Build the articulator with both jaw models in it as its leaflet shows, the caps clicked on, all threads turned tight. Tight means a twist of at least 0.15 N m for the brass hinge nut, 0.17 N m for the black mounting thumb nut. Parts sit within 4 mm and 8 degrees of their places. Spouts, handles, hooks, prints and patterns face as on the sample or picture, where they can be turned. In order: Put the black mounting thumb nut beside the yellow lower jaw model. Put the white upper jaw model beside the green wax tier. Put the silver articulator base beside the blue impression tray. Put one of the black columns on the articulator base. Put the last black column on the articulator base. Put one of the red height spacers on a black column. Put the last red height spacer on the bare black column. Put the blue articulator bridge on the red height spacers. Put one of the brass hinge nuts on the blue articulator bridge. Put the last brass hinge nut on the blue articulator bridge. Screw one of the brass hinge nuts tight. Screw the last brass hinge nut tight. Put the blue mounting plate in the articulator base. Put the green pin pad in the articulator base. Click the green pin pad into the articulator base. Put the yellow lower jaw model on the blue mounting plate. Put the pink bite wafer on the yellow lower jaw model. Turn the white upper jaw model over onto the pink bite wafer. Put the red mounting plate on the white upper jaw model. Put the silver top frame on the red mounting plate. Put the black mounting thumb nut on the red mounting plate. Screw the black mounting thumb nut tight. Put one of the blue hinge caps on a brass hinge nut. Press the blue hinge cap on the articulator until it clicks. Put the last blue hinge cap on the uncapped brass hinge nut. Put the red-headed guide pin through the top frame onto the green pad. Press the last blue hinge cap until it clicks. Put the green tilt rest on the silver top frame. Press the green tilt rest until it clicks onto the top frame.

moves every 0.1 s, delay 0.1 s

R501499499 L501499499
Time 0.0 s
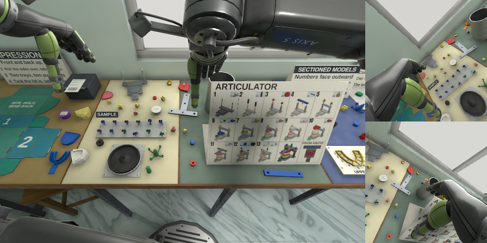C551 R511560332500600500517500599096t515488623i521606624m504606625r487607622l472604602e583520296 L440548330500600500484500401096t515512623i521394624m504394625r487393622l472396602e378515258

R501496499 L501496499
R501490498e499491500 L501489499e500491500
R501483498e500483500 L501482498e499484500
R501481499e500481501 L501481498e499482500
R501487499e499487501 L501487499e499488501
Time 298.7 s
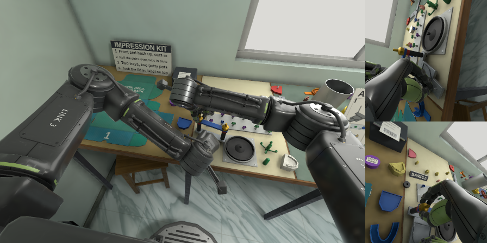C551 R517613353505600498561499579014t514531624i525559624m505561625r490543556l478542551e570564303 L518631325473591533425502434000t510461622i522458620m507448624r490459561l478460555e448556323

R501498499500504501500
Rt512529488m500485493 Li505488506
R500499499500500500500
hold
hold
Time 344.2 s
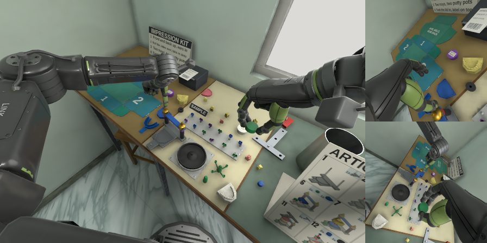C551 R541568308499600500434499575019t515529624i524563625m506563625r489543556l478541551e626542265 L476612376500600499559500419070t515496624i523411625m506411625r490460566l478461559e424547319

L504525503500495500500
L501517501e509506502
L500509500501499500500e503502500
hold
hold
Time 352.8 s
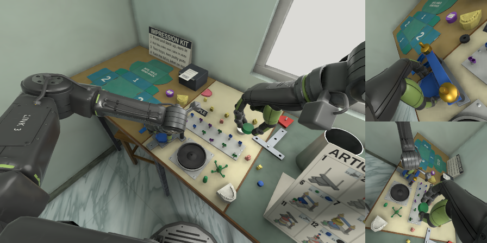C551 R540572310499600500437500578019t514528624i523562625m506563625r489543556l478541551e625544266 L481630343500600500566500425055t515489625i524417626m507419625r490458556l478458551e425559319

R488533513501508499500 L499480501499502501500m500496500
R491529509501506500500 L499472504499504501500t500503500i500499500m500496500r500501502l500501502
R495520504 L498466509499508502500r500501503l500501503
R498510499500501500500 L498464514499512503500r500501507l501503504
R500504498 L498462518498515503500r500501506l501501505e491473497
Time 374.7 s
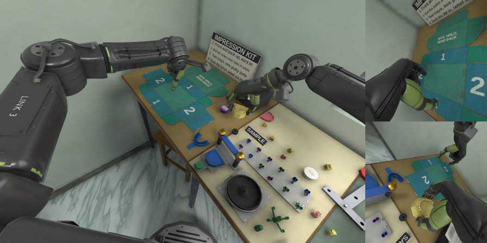C551 R552601353501600501413500548046t515514624i524574625m506577625r490543556l478541551e615556280 L492604393476597506479501402042t515493625i515414626m506457574r490460566l478460559e436543322

R476463468499506500500 Lt500501500i500498500r499500500
R476464469500506500500
R480469473500505500500
R486478480499504500500
R491486488
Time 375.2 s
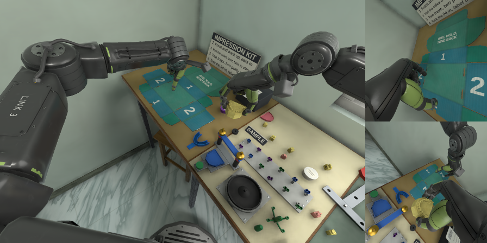C551 R540583336501600501418500558046t515514624i524574625m506577625r490543556l478541551e618547276 L492604393476597506479501402042t515492625i515414626m506457574r490460566l478460559e436543322

hold
R498498498
hold
hold
hold
hold
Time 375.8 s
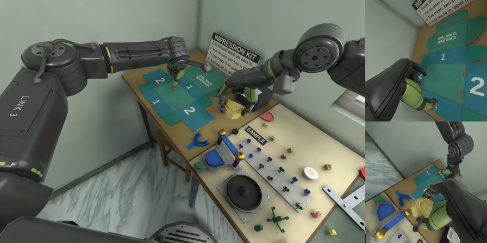C551 R538579333501600500419501559046t515514624i524574625m506577625r490543556l478541551e618545277 L492604393476597507479501402042t515493625i515414626m506457574r490460566l478460559e436543322

L499498499
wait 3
B501501496
B501504486
B502507474
B504509464
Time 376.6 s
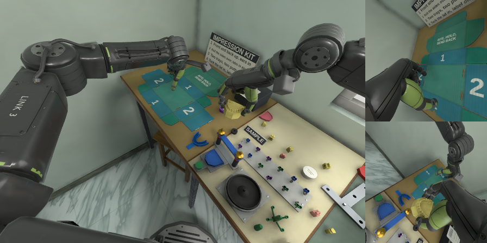C551 R538579333501600500419500559046t515514624i524574625m506577625r490543556l478541551e618545275 L492604393476597507479501402042t515493625i515414626m506457574r490460566l478460559e437543323

L498499499 B506511454
B506514445
B507516437
B508517431
B508518426
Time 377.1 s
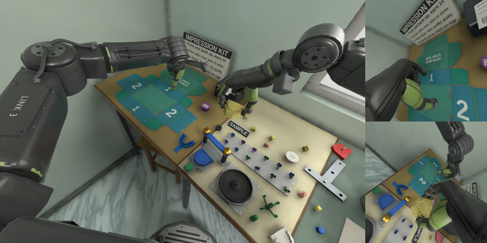C551 R538579333501600500419501559046t515514624i524574625m506577625r490543556l478541551e618545274 L492604393476597506479501402042t515493625i515414626m506457574r490460566l478460559e438543324

B508519424
B509519423
B509519423
B509519426
B508518430
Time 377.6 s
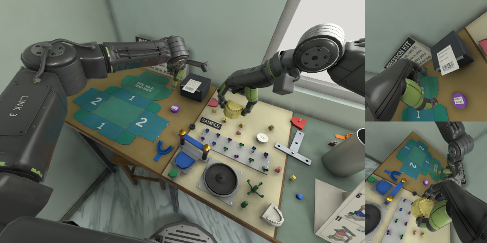C551 R538579333501600500419500559046t515514624i524574625m506577625r490543556l478541551e618545274 L492604393476597506479501402042t515493625i515414626m506457574r490460566l478460559e438543324

B507516436
B506514443
B506512451
B505510461
B503507472
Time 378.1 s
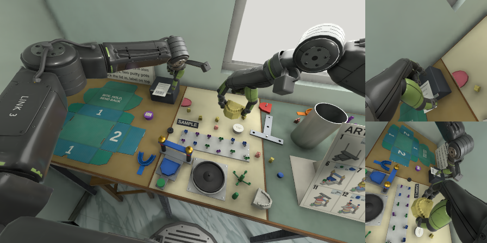C551 R538579333501600500419501559046t515514624i524574625m506577625r490543556l478541551e618545277 L492604393476597506479501402042t515493625i515414626m506457574r490460566l478460559e436543322

B501504482
hold
hold
Rt502512499m499493498l500501500
R500499500
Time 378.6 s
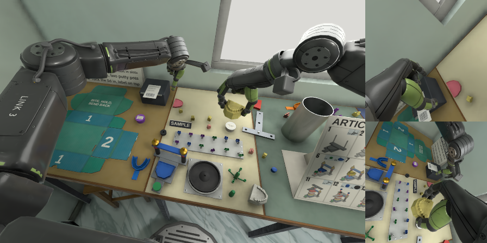C551 R538579333501600500419500559046t515514624i524574625m506577625r490543556l478541551e618545277 L492603393476597507479501402042t515493625i515414626m506457574r490460566l478460559e436543322

hold
hold
Rt500513498i500495499
hold
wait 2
Rt499512499 L500505499
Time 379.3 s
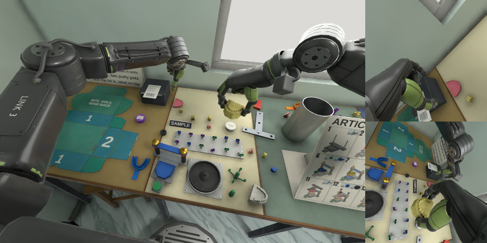C551 R538579333501600500419501559046t516514624i524575625m505576625r490543556l478542551e618545277 L492604393476597507479501402042t515493625i515414626m506457574r490460566l478460559e436543322

L500513500
L500525501500499500500
L500532501500499499500
L501533500
L500528500
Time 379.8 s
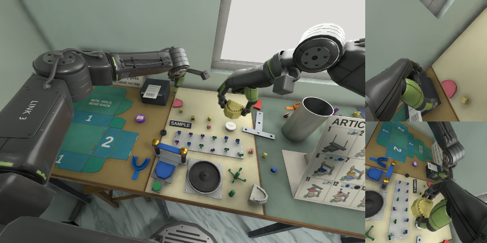C551 R538579333501600500419501559046t515514624i524574625m505576625r490543556l478542551e618545277 L492614394476597506480501402042t515493625i515414626m506457574r490460566l478460559e438549322

L500519499
L499510499e504504500
L499503499
hold
hold
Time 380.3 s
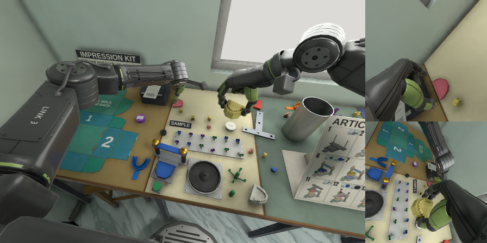C551 R538579333501600500419501559046t515514624i524574625m505576625r490543556l478542551e618545277 L493623394476597506480501402042t515493625i515414626m506457574r490460566l478460559e440553322

L499503499
L499508498500499500500
L499514498
L499517498
L500517498
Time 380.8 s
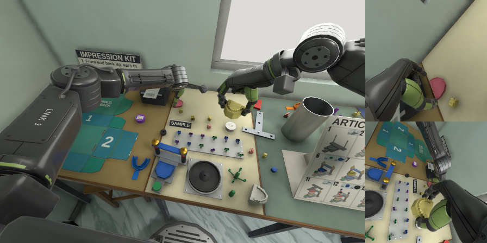C551 R538579333501600500419501559046t515514624i524574625m505576625r490543556l478542551e618545277 L492628394476597506481501402042t515493625i515414626m506457574r490460566l478460559e440556322

L500513498
L499507499
Rt499513498m501494498 L499503499
hold
hold
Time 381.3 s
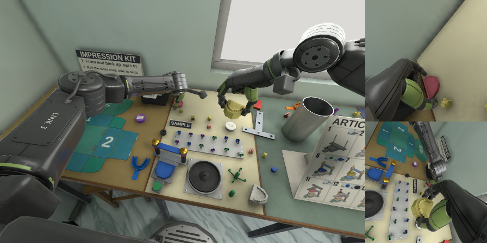C551 R538579333501600500419501559046t515514624i524574625m506577625r490543556l478542551e618545277 L492634394476597506481501402042t515493625i515414626m506457574r490460566l478460559e442559322

Lt500496500i500504500
hold
Li500505500
Lt500497500i500505500
Lt500497500i500505500
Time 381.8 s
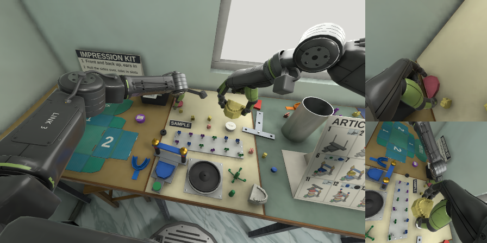C551 R538579333501600500419501559046t514514624i524574625m507577625r490543556l478542551e618545277 L492634394476597506481501402037t515490625i515419626m506457574r490460566l478460559e442559322

Rt501512499i499495500m499493499 Lt500497500i500505500
Lt501501500i500501500
Lt501497500i500504500m500500499r500500499l501500499
Lm500500497r500500497l501500498
Lt500495500i500505500
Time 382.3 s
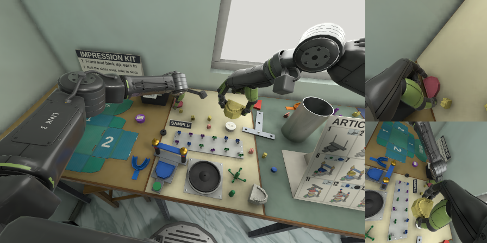C551 R538579333501600500419501559046t514514624i524574626m506577625r490543556l478542551e618545277 L492634394476597506481501402035t515490625i515422626m506457574r490460566l479460559e442559322

Lt500494499m500500497r500500497l500500497
Lm500500497
Li501505499r500499498
R499500499t502513498m500493498
R500506498 L499494499
R500513497 L499488498
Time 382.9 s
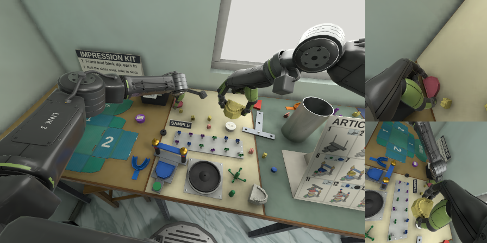C551 R538580333501600500419500559046t515514624i524575626m506577625r490543556l478542551e618545277 L492634394476597506481501402034t515489624i515423625m506457569r490459562l478460556e442560322

R501521497500499500500 L500479498
R501526497 L500473497500501500500e497484502
R501521497 L501471493500504500500
R500511498501500501500 L501473487500508500500
R499504499 L501477480499513499500
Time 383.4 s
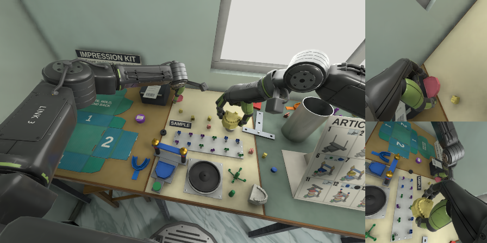C551 R539591332500600500419500558046t516514624i524575626m506576625r490543556l478542551e619550275 L493622392476597507477501403034t515489624i515423625m506457569r490459561l478460556e438553322

L501479475499516499500
Rt500512499 L502481473499518499500
L503482473499518500500e479487494
L503482473499518500500e481487494
L503482473499518499500e480490493
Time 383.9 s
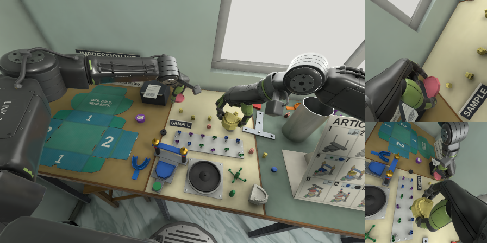C551 R539592333500600500419500558046t516514624i524575626m506576625r490543556l478542551e619551275 L495610379481597513447501415034t515489624i515423625m506457569r490459561l478460556e425545319

L503481474499517499500e482491493
L502483473499517500500e484492493
L503482473499518499500e486490493
L503481473499518499500e487491493
L502481473499518500500e487494493
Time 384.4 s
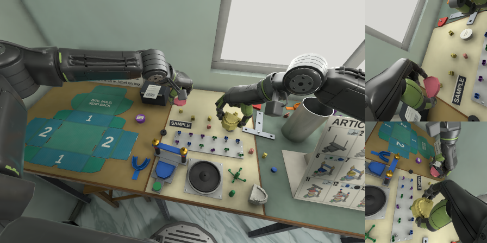C551 R539592333500600500419500558046t516514624i524575626m506576625r490543556l478542551e619551275 L497601365487598518422501437034t515489624i515423625m506457569r490459561l478460556e415540315

L503481473499518499500e488493493
R500499499 L503482473498518499500
Rt499513499 L503483474498518500500
L503482474499518500500
L503482473499517499500
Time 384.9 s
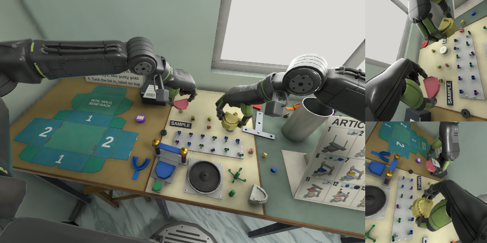C551 R539592333500600500419500558046t515514625i524575626m506576625r490543556l478542551e619551275 L500592351495598519406501467034t515489624i515423625m506457569r490459561l478460556e408536311

L502482474499517499500
L502483477499516500500
L502487482499512500500
L501492489499507500500
L501496494500504500500
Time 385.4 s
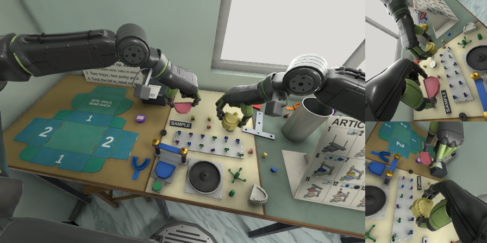C551 R539592333500600500419500558046t515514625i524574626m506576625r490543556l478542551e619551275 L502583340501598519400502495034t515489624i515423625m506457569r490459561l478460556e405535309

hold
hold
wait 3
L500500499
hold
hold
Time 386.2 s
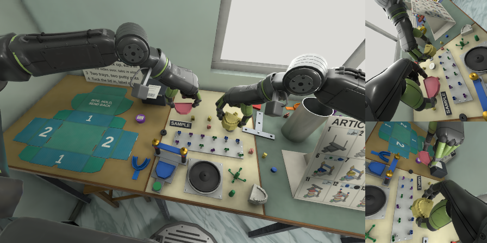C551 R539592333500600500419500558046t515514625i524574626m506576625r490543556l478542551e619551275 L502583339501598519400502496034t515489624i515423625m506457569r490459561l478460556e405535309

L500499499
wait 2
B494505500
B484515500
B473525501
Rt501513498 B464532501
B459537501
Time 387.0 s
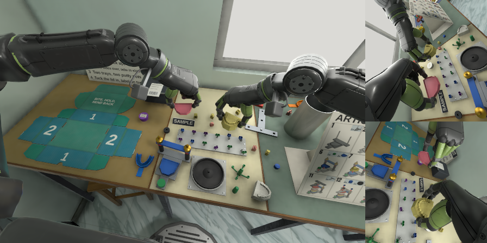C551 R538593332499600500419499558046t515514625i524574626m506576625r490543556l478542551e617551273 L501584338500598518400501496034t515489624i515423625m506457569r490459561l478460556e402535307

R498498498500500499500 B458539501
B461536501
B467530500
B476522500
B486512500
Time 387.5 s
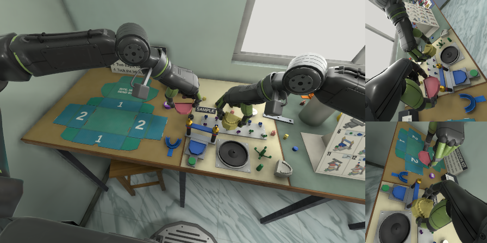C550 R539592333501600500419500558046t515514624i524574626m506577625r490543556l478542551e620551276 L502583340502598519400502496034t515489624i515423625m506457569r490459561l478460556e406536310

hold
hold
hold
hold
hold
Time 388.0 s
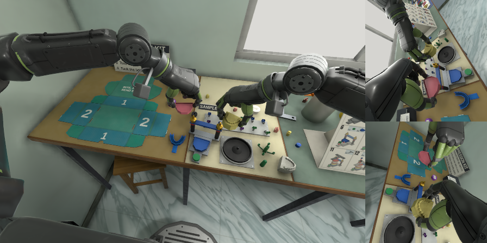C551 R539593333500600500419500558046t515514624i524574626m506577625r490543556l478542551e618551275 L502584340501598519400502496034t515489624i515423625m506457569r490459561l478460556e404535309

hold
hold
hold
hold
hold
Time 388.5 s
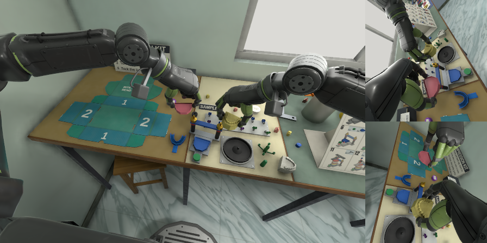C551 R539592333500600500419500558046t515514624i524574626m506577625r490543556l478542551e620551275 L502583339501598519400502496034t515489624i515423625m506457569r490459561l478460556e405535309

R495505499500498500500
R488512499500495500500
R480524500500492500500
R473534501500489500500
R470539502501487500500
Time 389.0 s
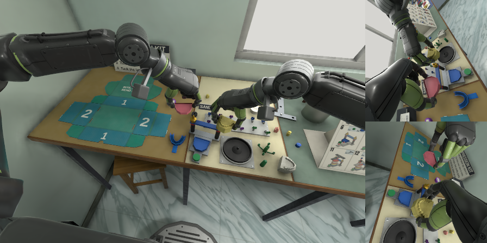C551 R534598333500600500415500552046t515514624i524574626m506577625r490543556l478542551e616554278 L502583339501598519400502496034t515489624i515423625m506457569r490459561l478460556e405535309

R470539502501487500500
R475536500500489500500
R483531499500492501500e485515509
R492521499
R498511500501499500500
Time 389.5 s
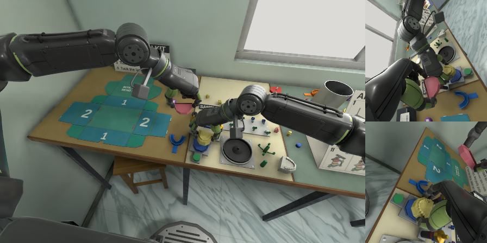C551 R520619334500600500406500533046t515514624i524574626m506577625r490543556l478542551e606566286 L502583339501598519400502496034t515489624i515423625m506457569r490459561l478460556e406535309

R500504499
hold
R500499499
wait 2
R499500498
R498501498500501500500
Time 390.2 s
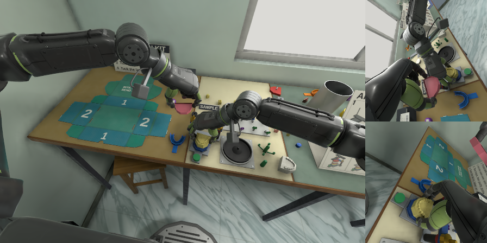C551 R519622334500600500405500532046t515514624i524574626m506577625r490543556l478542551e605567286 L502583339501598519400502496034t515489624i515423625m506457569r490459561l478460556e405535309

R498503498
R499503499
R500503499
R500503499
R500503499
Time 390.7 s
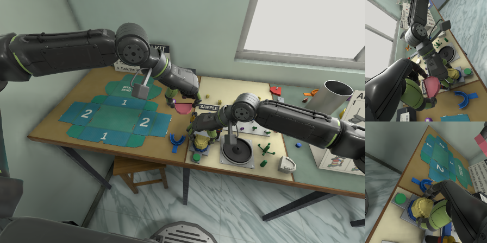C551 R519625334500600500406500533046t515514624i524574626m506577625r490543556l478542551e604568287 L502583339501598519400502496034t515489624i515423625m506457569r490459561l478460556e405535309

R501503499
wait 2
R500500499t501509499i500496499m500495499
Rt500503500i500499500m500498500
Rt500499500i500501500m500501500
Rt500497500i500503500m500503500
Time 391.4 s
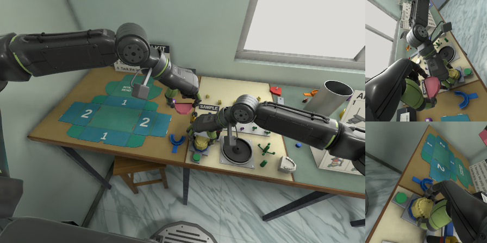C551 R519626334500600500406500533048t515513625i524575626m506577625r490543556l478542551e604569287 L502583339501598519400502496034t515489624i515423625m506457569r490459561l478460556e405535309

Rt500495500i500505500m500505500
Rt500496500
Rt500499500
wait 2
R500494498
R501488498
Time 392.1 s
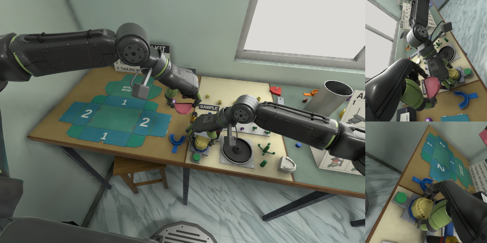C551 R519626334500600501406500533056t515510624i524580626m506582625r490543556l478542551e604569286 L502583339501598519400502496034t515489624i515423625m506457569r490459561l478460556e405535309

R501479499500501501500i500503500r500499502l500499501
R503473498500502500500t500498500i500506500m500504500r500497503l501498505
R509476493500506500500r500498506l500498503
R516484488500511500500r500499504l501498506
R523492485500515500500 L503504497501502500500
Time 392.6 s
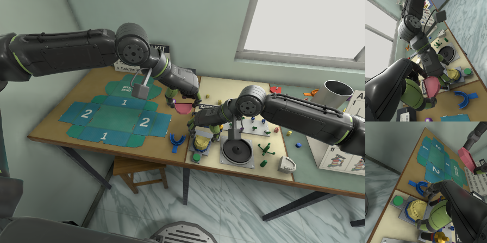C551 R521616333500600500407500537061t515509625i524585626m506585625r490541559l478540554e607564285 L502583339501598519400502496034t515489624i515423625m506457569r490459561l478460556e406535309

R527498482500518500500r500500502l501499504 L507511496501504500500
R528500481500519500500r500500502 L513521495501507500500
R527500481500518500500r500500502l500500502 L518529494502511500500
R527500482499519500500r500500502e521495473 L521535493502513500500
R528500482499519500500r500500502e518495473 L522538492502514499500
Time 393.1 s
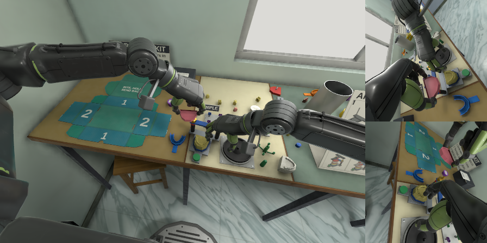C551 R536614323500600501426499568063t515508624i524586626m506586625r490541563l479539559e622562269 L508594338504598521400502509034t515489624i515423625m506457569r490459561l478460556e411542314

R528500481500519500500r500500502 L521539492502513499500
R527500481500519500500 L518537492502512499500e521519509
R527500481500519499500 L514531494502509500500e515515506
R526500482499518499500 L508525496502506500500
R527499483500519500500 L504517498
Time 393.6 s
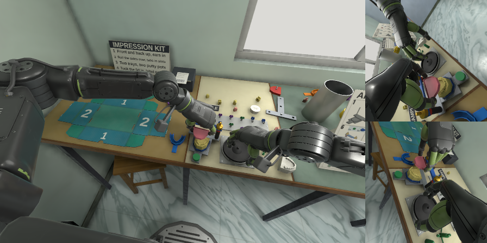C551 R551614313500600501455499589063t515508624i524586626m506586625r490541566l478539560e630561253 L518614334508597523405501530034t515489624i515423625m506457569r490459561l478460556e420552318

R527501485500519500500 L500509499
R528502491500519500500 L499503499
R529502497499519500500
R530503502499518499500
R531504505500518499500
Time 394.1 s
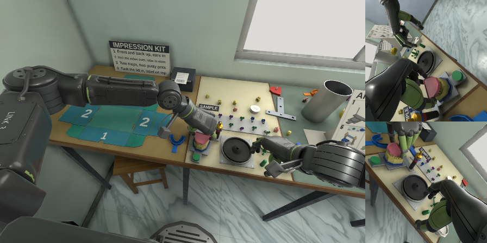C551 R568616309499600500490500600063t515508624i524586626m506586625r490541566l478539560e634559241 L519618334509597523405501532034t515489624i515423625m506457569r490459561l478460556e421554318

R531504506500519500500
R531504505500519500500
R531503506500519499500
R531503506500519499500
R529504505500518499500
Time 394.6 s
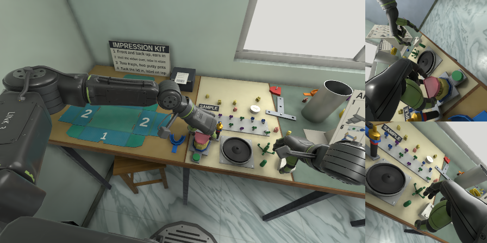C551 R584618312500600500522500597063t515508624i524586626m506586625r490541566l478539560e635558236 L519618334509597523405501532034t515489624i515423625m506457569r490459561l478460556e421554318

R527504504500517499500
R521502503500513500500 Lt501495500m500500499r500499499
R513500502500508500500
R505499501
R500499500
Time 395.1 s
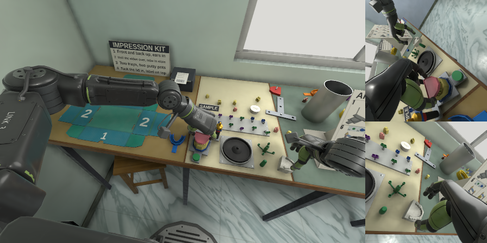C551 R597620315500600500548500588063t515508624i524586626m506586625r490541566l478539560e635558235 L519618334509597523405501532034t515489624i515423625m506457568r490459561l478460555e421554318

hold
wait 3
L498498499
R498498499
hold
hold
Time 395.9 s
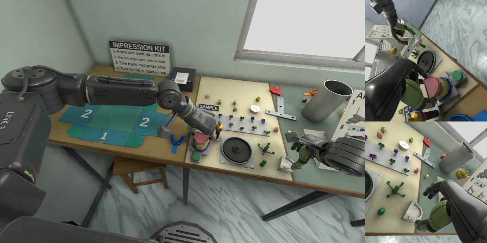C551 R597620315500600500548500588063t515508624i524586626m506586625r490541566l478539560e635558235 L519618334509597523405501532034t515489624i515423625m506457568r490459561l478460555e420554318

hold
L499500500499501498500
L499501500498501496500
L499503500498501496500
L499504500
R499499499 L499504499500500499500
